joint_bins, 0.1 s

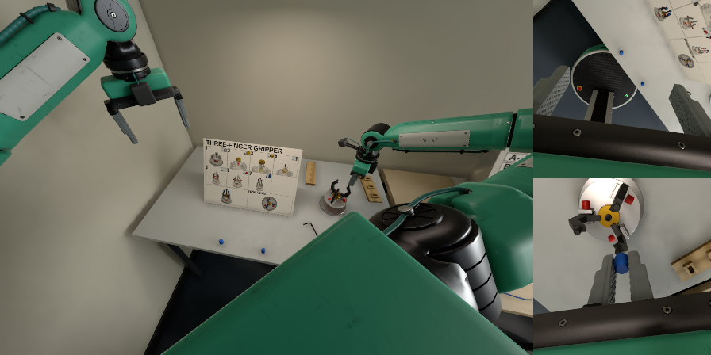R joints 45 110 -73 118 -89 60 -14, 316 -599 176, 1 0 -100, 41 -91 0, 15. L joints 95 5 -66 79 91 -115 75, 579 -50 469, 0 0 -100, 0 -100 0, 110. Torso joints 715. Base. Camera 120 -48 706, 56 -39 -73, -57 -82 0

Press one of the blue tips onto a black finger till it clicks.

128 128 128 128 127 128 129 1 128 128 128 128 128 128 128 255 128 128 128 128
